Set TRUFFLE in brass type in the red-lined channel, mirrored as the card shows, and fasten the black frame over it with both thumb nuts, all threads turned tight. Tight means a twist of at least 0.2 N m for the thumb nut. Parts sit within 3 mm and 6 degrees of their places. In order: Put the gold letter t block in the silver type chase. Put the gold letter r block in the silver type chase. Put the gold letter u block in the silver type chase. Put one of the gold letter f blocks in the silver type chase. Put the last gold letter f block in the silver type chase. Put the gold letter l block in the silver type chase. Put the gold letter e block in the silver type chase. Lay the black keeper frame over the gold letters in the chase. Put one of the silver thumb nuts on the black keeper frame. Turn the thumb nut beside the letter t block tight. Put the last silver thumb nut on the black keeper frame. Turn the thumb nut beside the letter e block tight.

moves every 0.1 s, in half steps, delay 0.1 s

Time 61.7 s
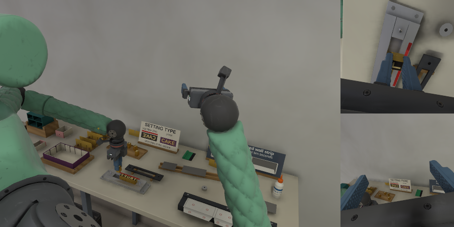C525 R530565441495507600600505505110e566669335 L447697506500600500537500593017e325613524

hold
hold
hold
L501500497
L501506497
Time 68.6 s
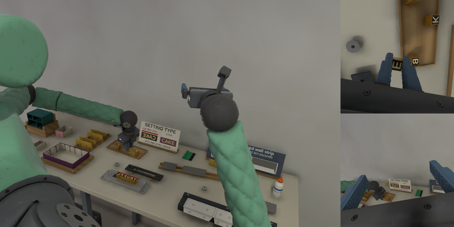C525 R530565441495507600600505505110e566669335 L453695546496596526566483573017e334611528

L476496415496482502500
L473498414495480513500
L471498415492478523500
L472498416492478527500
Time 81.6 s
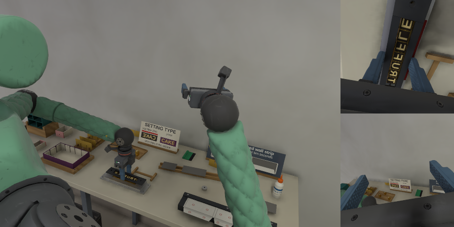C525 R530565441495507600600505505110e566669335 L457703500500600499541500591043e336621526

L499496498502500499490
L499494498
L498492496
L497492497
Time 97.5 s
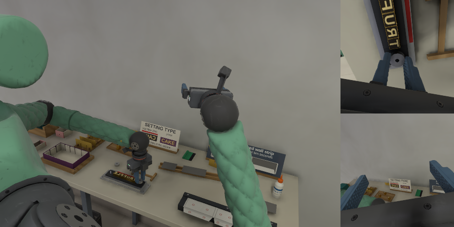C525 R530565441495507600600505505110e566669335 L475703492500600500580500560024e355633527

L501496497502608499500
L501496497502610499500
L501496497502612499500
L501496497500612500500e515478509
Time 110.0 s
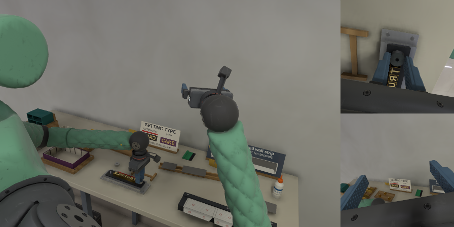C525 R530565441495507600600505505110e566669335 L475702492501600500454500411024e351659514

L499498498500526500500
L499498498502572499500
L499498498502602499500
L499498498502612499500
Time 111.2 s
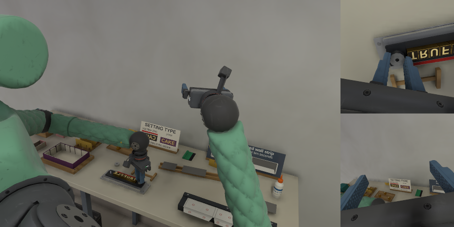C525 R530565441495507600600505505110e566669336 L475702492501600500443500582024e352643523

L501496497502612499500e512474514
L501498497502612499500
L499498498500610500500
L501498497502612499500
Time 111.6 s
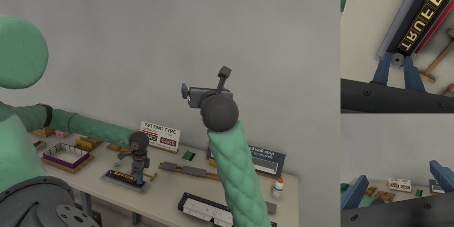C525 R530565441495507600600505505110e566670336 L475702492501600500523500597024e353637526

L501496497502614499500
L501496497502614499500
L501496497502612499500e515478509
L501496497502612499500
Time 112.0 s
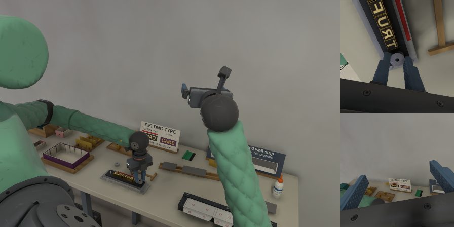C525 R530565441495507600600505505110e566669336 L475703492501600500589500546024e354633527

L501496497502614499500
L499496498502614499500
L499496498502612499500
L499496498502612499500e516478508
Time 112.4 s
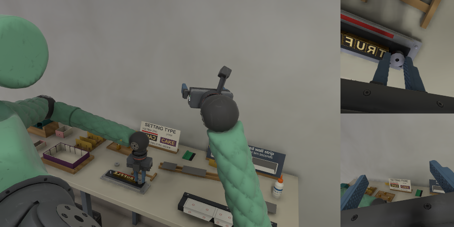C525 R530565441495507600600505505110e566669336 L475703492501600500594499465024e355628529

L501496497503614501500
L501496497503612501500
L501496497500612500500
L501496497500612500500
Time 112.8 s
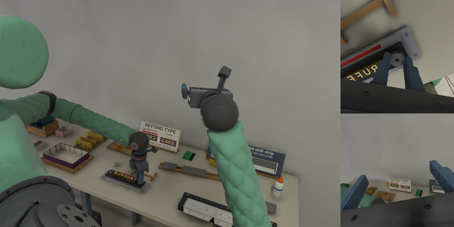C525 R530565441495507600600505505110e566669336 L475703492501600500535500406024e357623531

L499496498502588499500
L501496497502544499500
hold
hold
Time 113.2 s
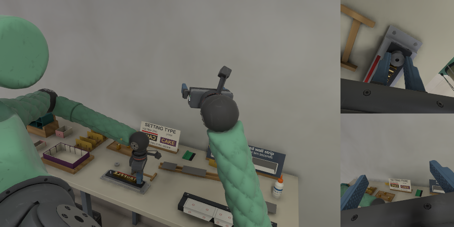C525 R530565441495507600600505505110e566669336 L475703492501600500485500401024e358620532

L501496497500500500510
L501496497500500500508
hold
hold
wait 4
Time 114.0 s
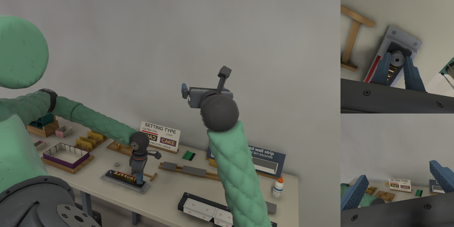C525 R530565441495507600600505505110e566669336 L475703492500600500484500401032e358620532

L499498498500492500500
L498498496500452500500e506506500
L498496496500412500500
L499496498500396500500
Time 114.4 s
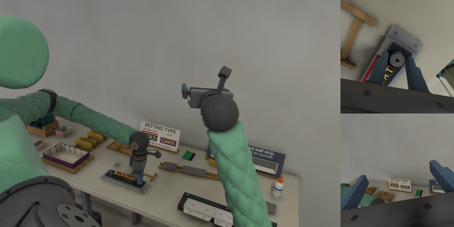C525 R530565441495507600600505505110e566669336 L475703492501600500500500400032e358621532

L499498498500390500500
L499498498500390500500
L499496498500388500500
L500498496500390500500e504522494
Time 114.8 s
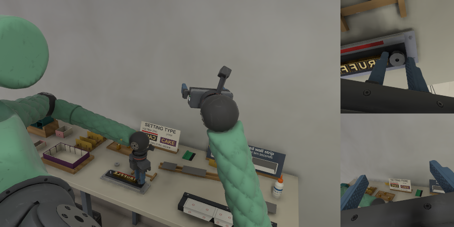C525 R530565441495507600600505505110e566669336 L475702492501600500572500431032e356625530

L500498496500392500500
L499496498500388500500
L499498498500390500500
L501498497499388498500e501522493
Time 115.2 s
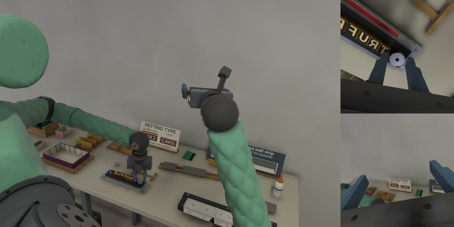C525 R530565441495507600600505505110e566669336 L475702492500600500600500507032e355630529

L499498498500390500500
L499496498500392500500
L500496496500390500500
L501496497500390500500
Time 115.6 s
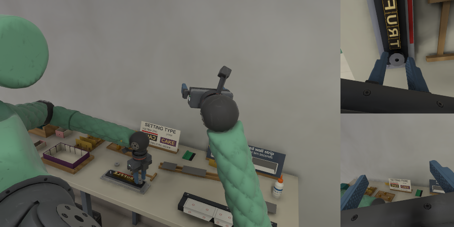C525 R530565441495507600600505505110e566669336 L475703492500600500562500579032e354634527

L499498498500390500500e503524492
L498498496500390500500
L501496497500388500500
L501498497500388500500
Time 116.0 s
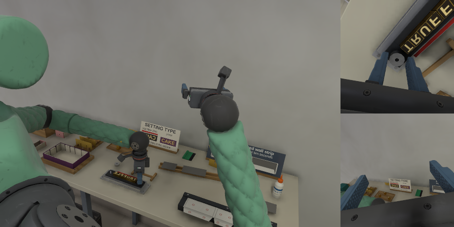C525 R530565441495507600600505505110e566669336 L475702492500600500484500599032e353639525

L499498498500390500500
L498498496500392500500e504526488
L498496496500388500500
L501496497500388500500
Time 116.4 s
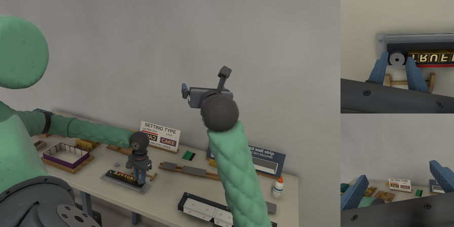C525 R530565441495507600600505505110e566669336 L475703492501600500416501555032e352645522

L499498498500388500500
L501498497500388500500
L501498497500390500500e507532484
L499498498500390500500
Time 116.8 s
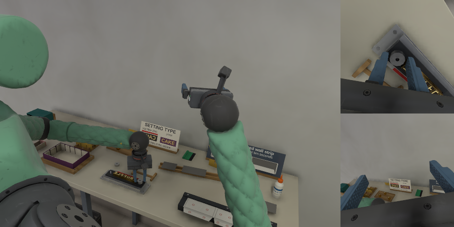C525 R530565441495507600600505505110e566669336 L475702492501600500403501474032e351652518

L498496496500396500500
L498496496500420500500
L501498497500454500468
L499498498500480500500
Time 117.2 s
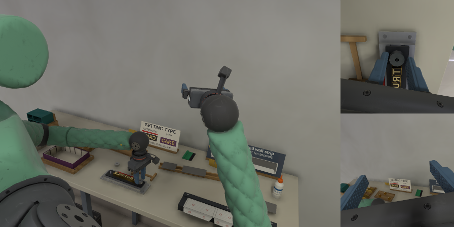C525 R530565441495507600600505505110e566669336 L475702492501600500445501416032e351658515

hold
L499496498500500500500
L501498497500508500500
L501498497501548502500
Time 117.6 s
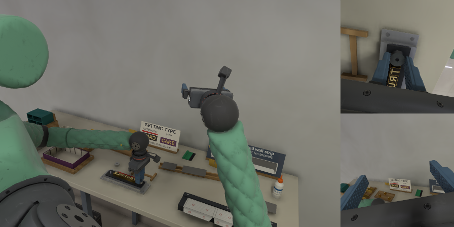C525 R530565441495507600600505505110e566669336 L475703492501600500453500412026e351659514

L501498497501590502500
L501498497500608500500
L499498498500614500500e507464523
L499498498502614499500
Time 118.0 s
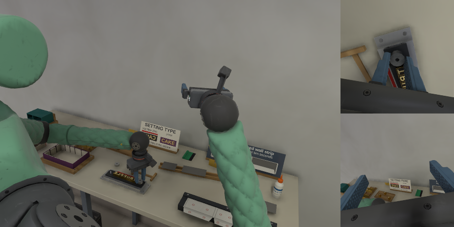C525 R530565441495507600600505505110e566669336 L475703492500600500414500449026e351654517

L499498498502614499500
L499496498502612499500
L501496497502614499500
L501496497502614499500
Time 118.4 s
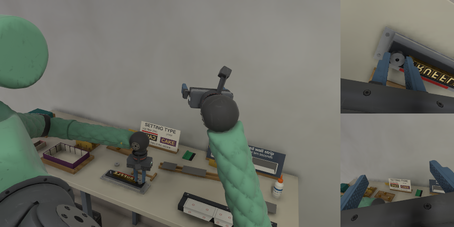C525 R530565441495507600600505505110e566669336 L475703492500600500405500531026e352647521

L501496497500614500500e513470516
L499496498500612500500
L499498498502612499500
L499496498502612499500
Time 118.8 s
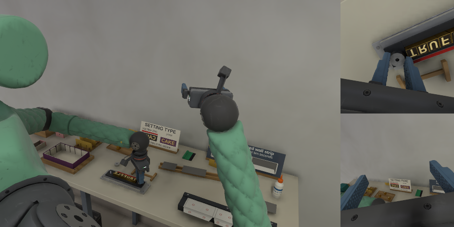C525 R530565441495507600600505505110e566669336 L475703492500600500461501592026e353640524

L499496498502614499500
L501496497502614499500
L501496497503614501500
L501496497503612501500e518476512
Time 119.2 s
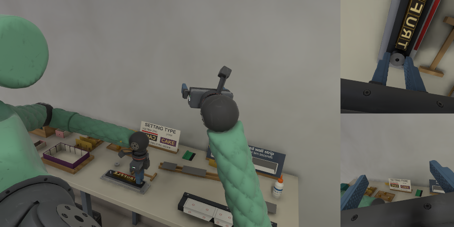C525 R530565441495507600600505505110e566669336 L475703492501600500544500590026e354635526

L501496497502614499500
L499496498500612500500
L499496498500612500500
L499496498502612499500
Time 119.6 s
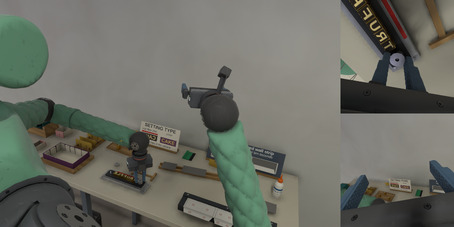C525 R530565441495507600600505505110e566669335 L475703492500600500596500527026e355630528

L499496498502614499500
L501496497500614500500e515478509
L501496497500612500500
L501496497502612499500
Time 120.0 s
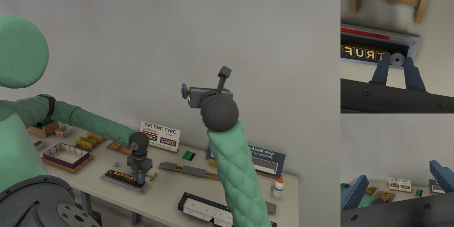C525 R530565441495507600600505505110e566669336 L475703492500600500584500445026e356626530

L499496498502612499500
L499496498502614499500
L501496497503606501500
L501496497503564501500
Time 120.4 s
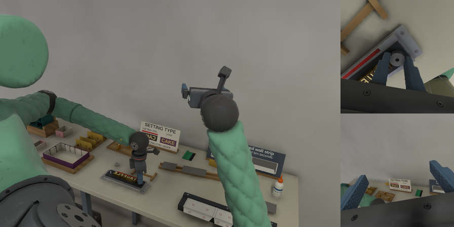C525 R530565441495507600600505505110e566669335 L475703492501600500514499401026e357621531

L501496497500524500500
hold
hold
L501496497500500500510
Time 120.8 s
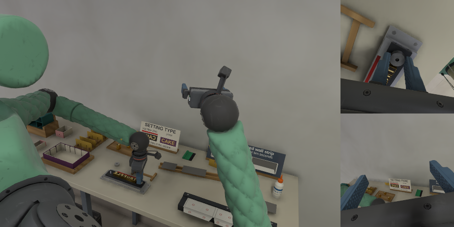C525 R530565441495507600600505505110e566669335 L475703492500600500484500401026e358620532

L501496497500500500506
hold
hold
L499498498500496500500
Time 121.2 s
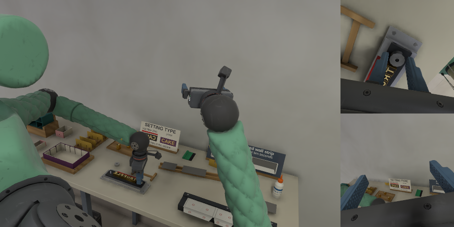C525 R530565441495507600600505505110e566669335 L475703492500600500484500401032e358620532

L499496498500488500500
L498492496500474500500e507500501
L498492496500440500500e506506500
L499496498500410500500e503516497
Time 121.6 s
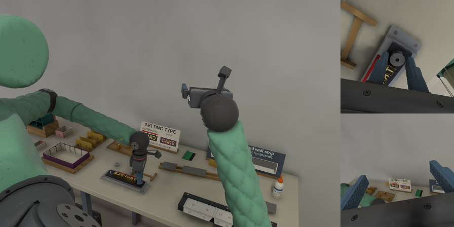C525 R530565441495507600600505505110e566669336 L475702492501600500494500400032e358620532

L499498498500396500500
L501496497500394500500
L500498496500392500500
L499498498500396500500
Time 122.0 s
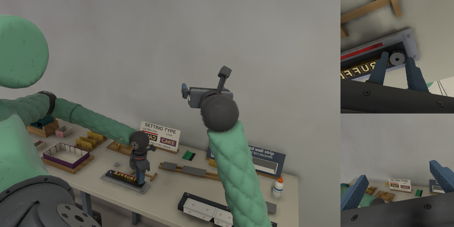C525 R530565441495507600600505505110e566669336 L475702492500600500563499422032e357624531

L499498498500392500500
L499496498500392500500e502518495
L500496496500392500500
L500498496500394500500
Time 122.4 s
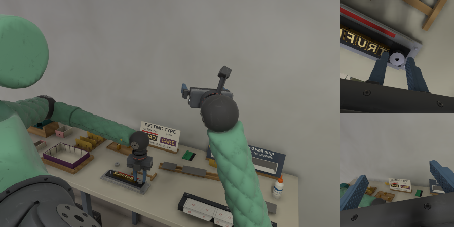C525 R530565441495507600600505505110e566669335 L475702492500600500600500491032e356628529

L499498498500394500500
L500496500500394500500
L499498498499392498500e500520494
L500498496500392500500
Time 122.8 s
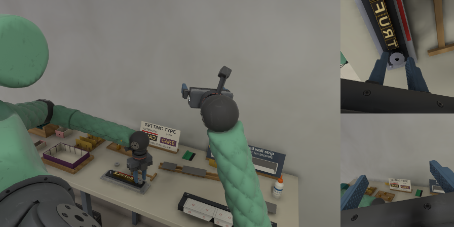C525 R530565441495507600600505505110e566669335 L475702492500600500576500565032e354633527

L501496497500392500500
L500498496500398500500
L498498496500424500500
L499498498500456500500
